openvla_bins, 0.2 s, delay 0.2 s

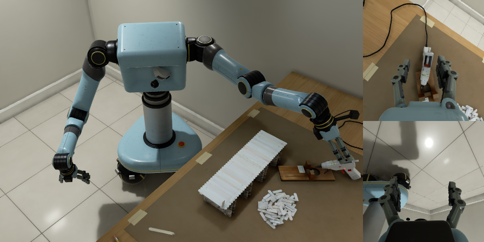R -515 290 1730, -1 50 86, -100 5 -4, 104. L 569 111 1246, 61 70 37, -19 58 -79, 64. Camera 1764, -1 -75 -67

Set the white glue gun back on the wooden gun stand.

128 128 128 128 128 128 255 126 140 134 131 131 126 156
